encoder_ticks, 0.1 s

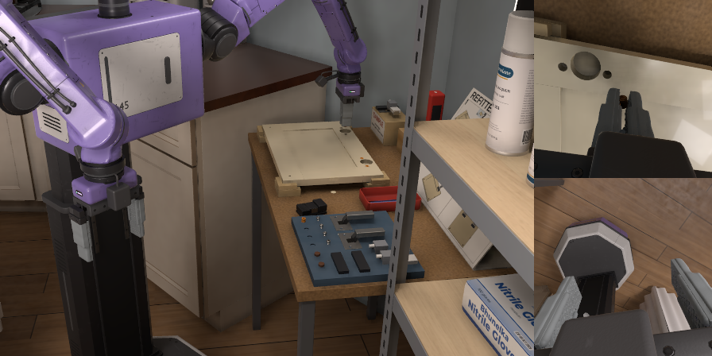R joints 166 28 5 140 118 44 -149, 340 -250 981, 0 0 -100, -1 -100 0, 94. L joints 160 54 -73 88 22 -42 -28, 138 716 871, 0 -1 -100, 77 -64 1, 9. Torso joints 784. Base. Camera 1145 -757 1548, -60 67 -44, 74 67 1
3936,2371,2103,3644,3388,2553,349,94,3866,2665,1216,3051,2296,1569,1732,9,784,0,0,2048

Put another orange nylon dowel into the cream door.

3935,2371,2102,3644,3387,2552,349,94,3801,2723,1238,2977,2357,1559,1687,6,784,0,0,2048
